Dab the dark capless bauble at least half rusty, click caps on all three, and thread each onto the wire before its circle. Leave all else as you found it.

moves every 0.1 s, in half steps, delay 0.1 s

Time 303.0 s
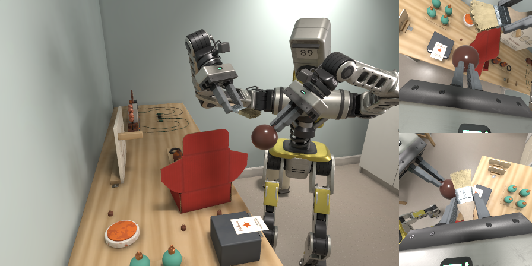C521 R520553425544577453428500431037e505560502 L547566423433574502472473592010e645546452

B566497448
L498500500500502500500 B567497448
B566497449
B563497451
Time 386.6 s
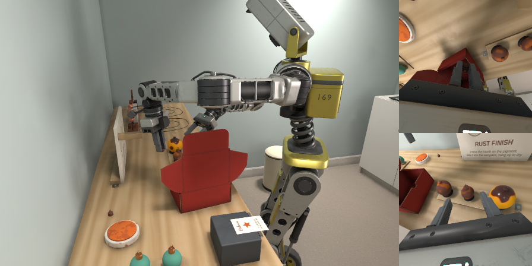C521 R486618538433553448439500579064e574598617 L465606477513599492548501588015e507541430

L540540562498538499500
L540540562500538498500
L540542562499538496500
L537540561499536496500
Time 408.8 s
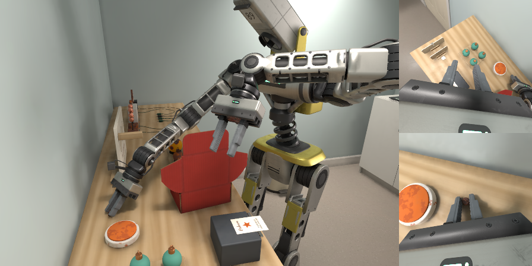C521 R421645437450573454432500574016e486590522 L511567388461577449420500560035e599520391

hold
hold
R500484500
R504464499500498500500
R515440505500490500500
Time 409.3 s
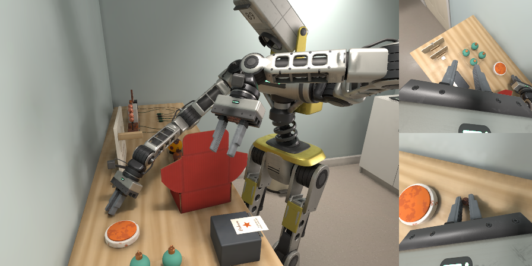C521 R421643437450573454432500574016e486589523 L511567388461577449420500560035e599520391

R529426511500484500500
R543418518500476500500
R554416520500470498500
R559414521500466498500
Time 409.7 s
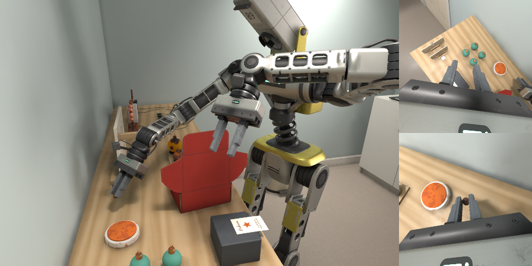C521 R430624440458573446421500561016e480587537 L511567388461577449420500560035e599520391

R561414522500466500500
R561414522500466500500
R561414522500466498500
R561414522500466498500
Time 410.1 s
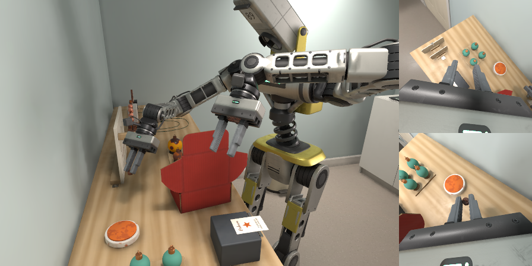C521 R442608445471573438409500542016e477583546 L511567388461577449420500560035e599520391

R561416524502466500500
R558424529502466500500
R556436538500464500500
R550460548500464498500
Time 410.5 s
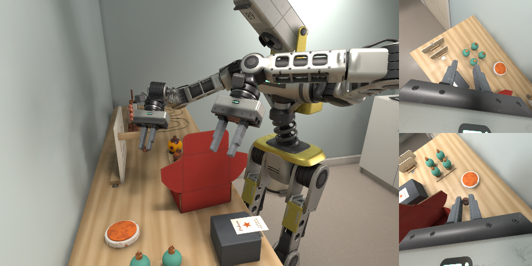C521 R455591451487573433402499518016e473576553 L511567388461577449420500560035e599520391

R547484557500462498500
R539512567500462498500
R532534575500464500500
R525550578500464500500
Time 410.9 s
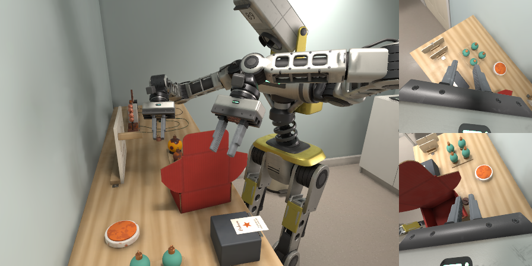C521 R465590466508573432401499488016e476574570 L511567388461577449420500560035e599520391

R522560581500464498500
R520564584500466498500
R520564584500466500500
R520564584500466502500
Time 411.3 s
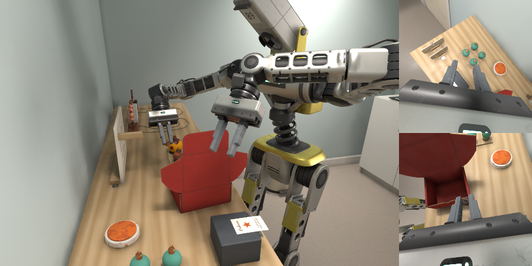C521 R470604484526573436407500463016e483572586 L511567388461577449420500560035e599520391

R518564582502466500500
R517562580502466500500
R518556574500470500500
R514542556500478500500
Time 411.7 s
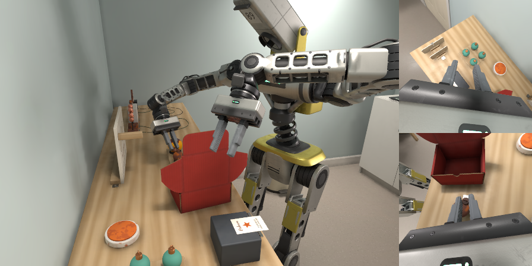C521 R473616500539573444417500443016e487569593 L511567388461577449420500560035e599520391

R507528537500484502500
R504516518
R501506506
hold
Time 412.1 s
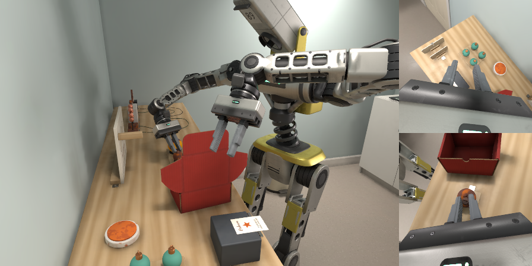C521 R475621507543573447423500436016e489568596 L511567388461577449420500560035e599520391

hold
R508502492
R515506486
R518510481
R518510481
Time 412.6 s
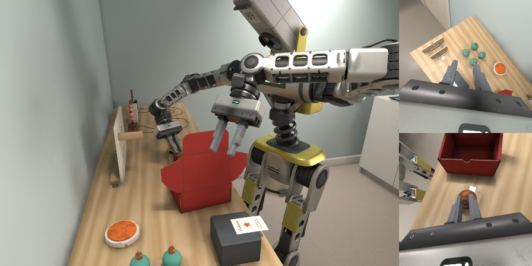C521 R476621505543573448423500436016e488568595 L511567388461577449420500560035e599520391

R512512489
R505512497
R500514500
R500514500
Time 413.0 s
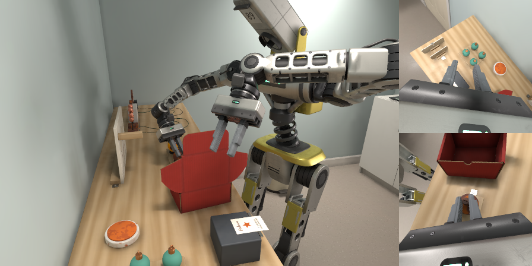C521 R479624503543573447423500436016e488570594 L511567388461577449420500560035e599520391

R500514498
R500516498
R502516500
R502522500502500500500
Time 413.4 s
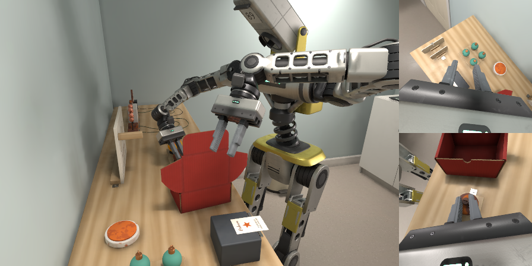C521 R479626502543573447423499436016e489572594 L511566388461577449420500560035e599520391

hold
hold
R500512500
R500504502
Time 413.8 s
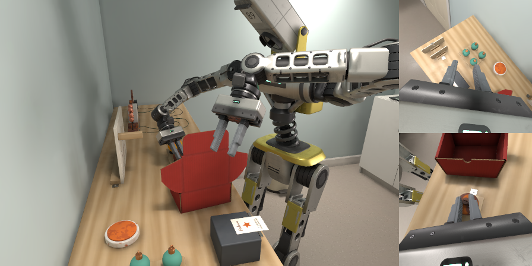C521 R479626503544572447423500436016e489572593 L511566389461577449420500560035e599520391

R500502502
hold
hold
hold
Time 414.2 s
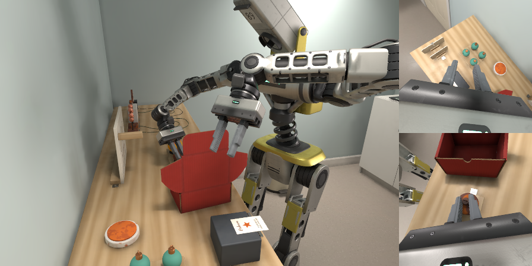C521 R479626503544573447423500436016e489572594 L511567388461577449420500560035e599520391

R500502500500498500520
hold
hold
hold
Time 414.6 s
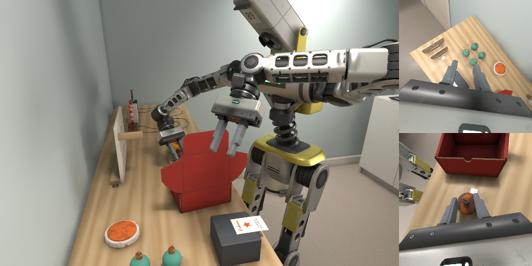C521 R479627503544573448424500435036e489572593 L511566388461577449420500560035e599520391

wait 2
R497482503
R494462510
R490442525502498501500
R484430545505494503500
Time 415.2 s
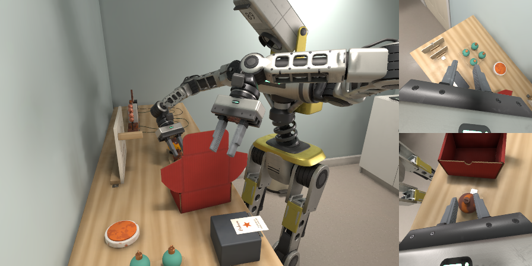C521 R478619505544574448424500435036e488567596 L511567388461577449420500560035e599520391

R479432569508490506500
R478444588508488506500
R478468598505490505500
R475492603505492503500
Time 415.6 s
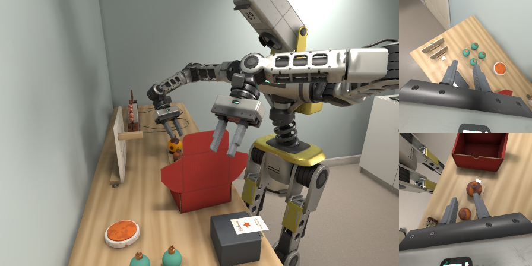C521 R473608523544578455429500430036e492549603 L511567388461577449420500560035e599520391

R474510605
R474520605502498501500
R475526601500498502500
R477524592500496502500
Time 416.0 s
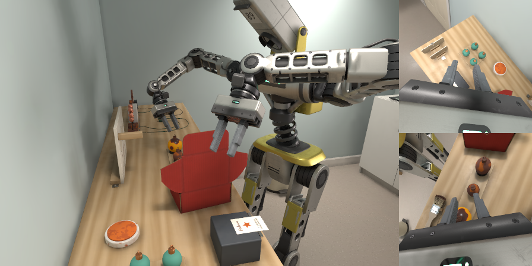C521 R468610543544579458430500428036e495536605 L511567388461577449420500560035e599520391

R482518570
R489512548
R495508524
R498502507
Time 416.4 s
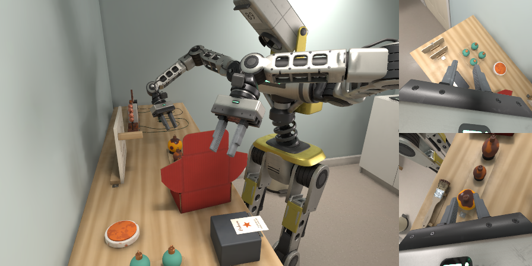C521 R464614557544579458432499427036e497533606 L511567388461577449420500560035e599520391

hold
hold
R507512494
R512526489
R515536486
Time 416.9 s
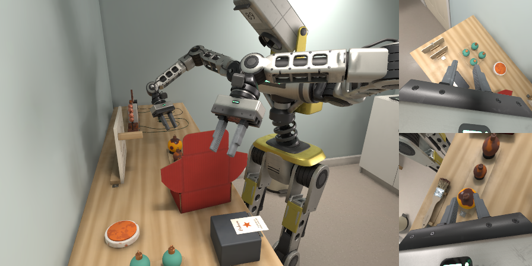C521 R465615557544580458432500427036e497534606 L511567388461577449420500560035e599520391

R516538488
R512534491
R507526494
R503514497
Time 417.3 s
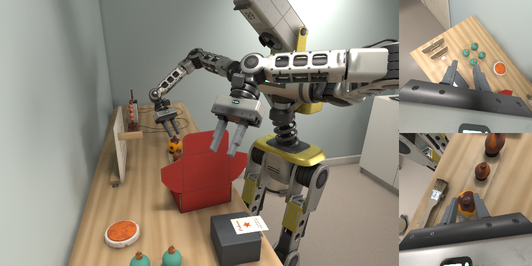C521 R468622554544579458432500427036e495537605 L511567388461577449420500560035e599520391

hold
hold
R500500500500500500464
hold
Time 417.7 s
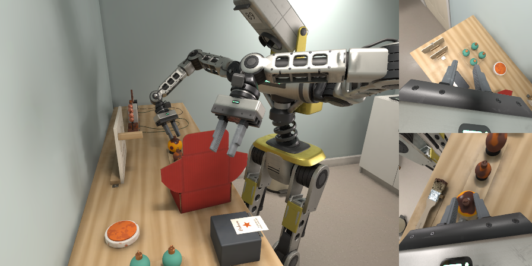C521 R468624554544580458432500427034e495538605 L511567388461577449420500560035e599520391

hold
hold
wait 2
R500484500
R497466503500502500500
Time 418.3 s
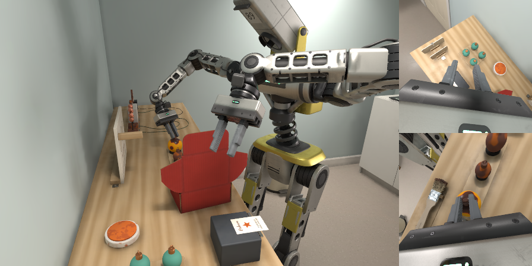C521 R468624554544580458432500427016e495538605 L511567388461577449420500560035e599520391

R480452511500510500500
R462450521500518500500
R446458533500528500500
R436470540500534500500
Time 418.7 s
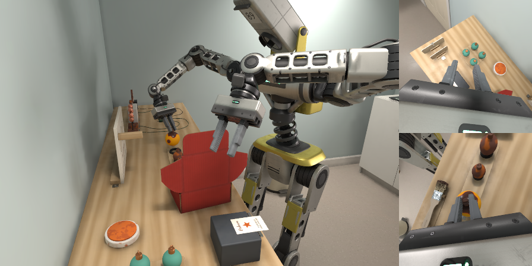C521 R464615556541580456427500432016e497533606 L511567388461577449420500560035e599520391

R428476544500536500500
R426478544500536500500
R426478544500536500500
R424476543502534500500
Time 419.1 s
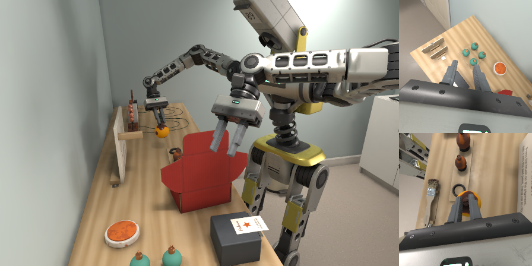C521 R449609565528579446411500454016e497533606 L511567388461577449420500560035e599520391

R416472535502528501500
R412470527500520502500
R422472509500514500500
R436478489500510500500
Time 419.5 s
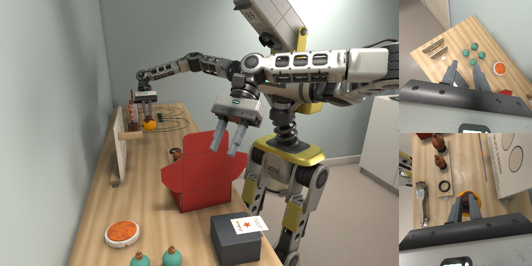C521 R429602574515580442403500475016e491551602 L511567388461577449420500560035e599520391

R460484471500506500500
R489492462
R502498473
R501500487
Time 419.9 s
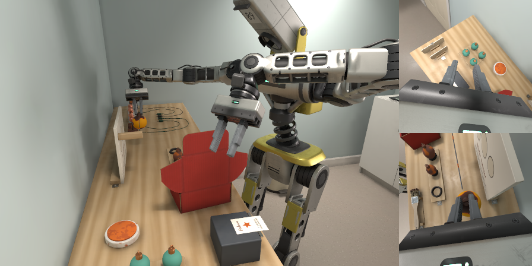C521 R423599568513580441402500478016e487557598 L511567388461577449420500560035e599520391

R499500496
hold
hold
hold
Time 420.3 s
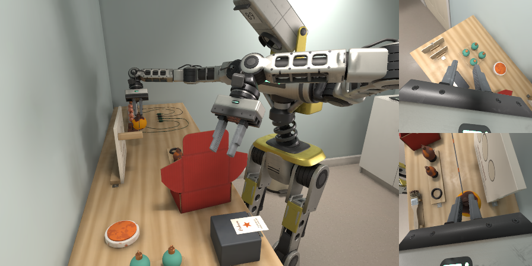C521 R423599567513580441402500478016e488557598 L511567388461577449420500560035e599520391

R501498498
R504498493
R506498490
R504500491
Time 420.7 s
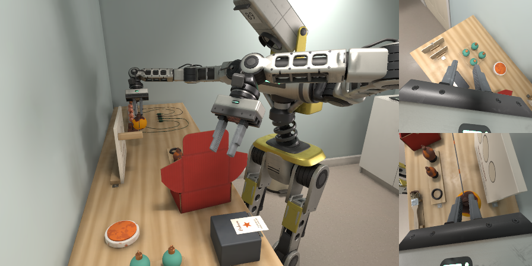C521 R423599566513580441402500478016e488556599 L511567388461577449420500560035e599520391

R502500489
R503500489
R503500489
R502500491
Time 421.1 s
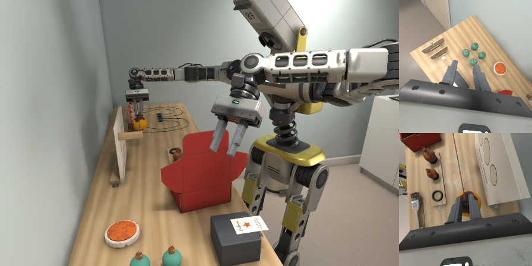C521 R424599564513580441402500478016e489556599 L511567388461577449420500560035e599520391

R502500491
R502500489
hold
R501500496
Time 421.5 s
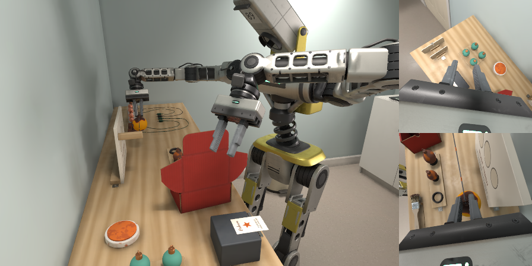C521 R424599561513580441402500478016e489555600 L511567388461577449420500560035e599520391

hold
hold
R503498485
R508500465
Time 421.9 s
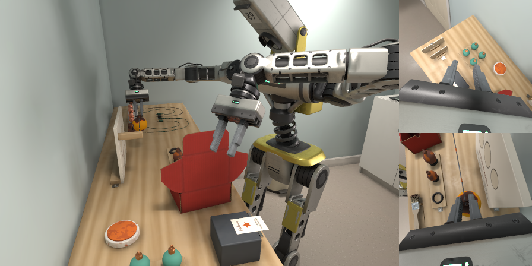C521 R424599561513580441402500478016e489555600 L511567388461577449420500560035e599520391

R513500441
R517500424
R520500411
R521500409
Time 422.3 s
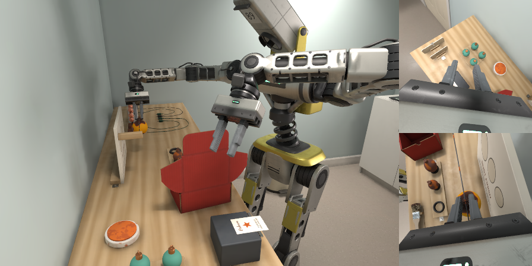C521 R428599544513580441402500478016e489555600 L511567388461577449420500560035e599520391

R519498407
R519498407
R519500409
R520500413
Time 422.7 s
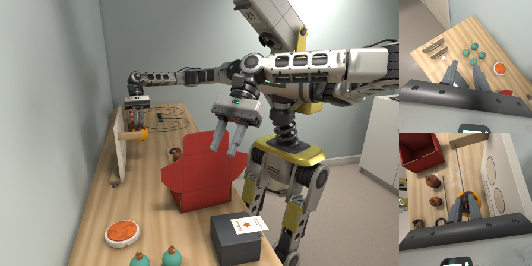C521 R432599527513580441402500478016e487560597 L511567388461577449420500560035e599520391

R517500426
R513500443
R508500463
R504502481500500500518
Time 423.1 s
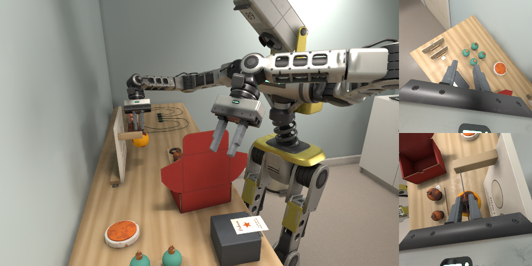C521 R435599512513580441402500478016e484566590 L511567388461577449420500560035e599520391

hold
hold
R500500500
hold
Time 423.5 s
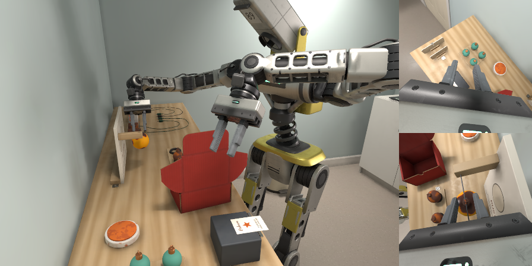C521 R436599510513580441402500478034e483567589 L511567388461577449420500560035e599520391

hold
hold
R500484502
R503468503500502500500
R517456504500506500500
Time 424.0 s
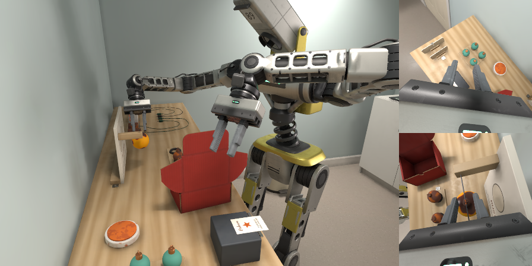C521 R436598510513580441402500478034e483567589 L511567388461577449420500560035e599520391

R537456501500510500503
R563482497500514500500
R584514492500516500500
R588542491500510500500
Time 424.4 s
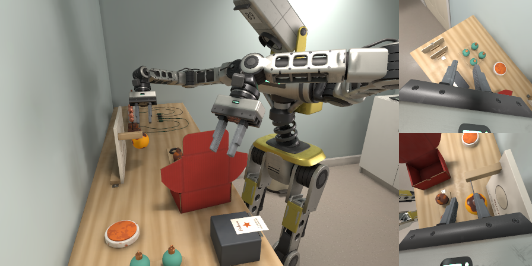C521 R444591511509580440401500485037e486559596 L511567388461577449420500560035e599520391

R582558491500504500500
R576566492
R574568492500502498500
R572564493
